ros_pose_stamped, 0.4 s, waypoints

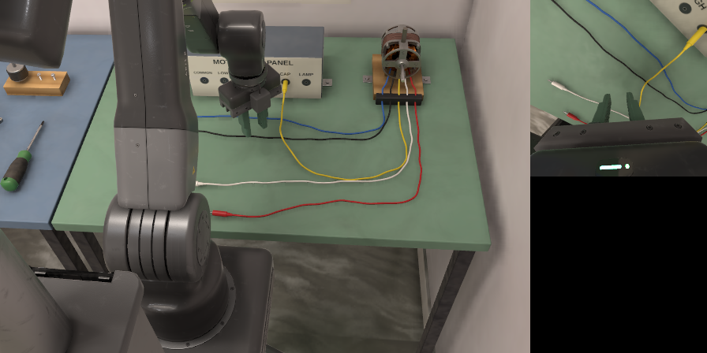R 451 -59 887, 1 0 -100, 66 -75 1, 28. Camera -326 -226 1699, 62 12 -77, 12 -99 -6
pose: {position: {x: 0.4510, y: -0.0595, z: 0.8871}, orientation: {x: 0.935, y: 0.356, z: 0.003, w: 0.003}}
gripper: {position: 0.0277}

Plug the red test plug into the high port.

pose: {position: {x: 0.3620, y: -0.0323, z: 0.8766}, orientation: {x: 0.825, y: 0.565, z: 0.002, w: 0.000}}
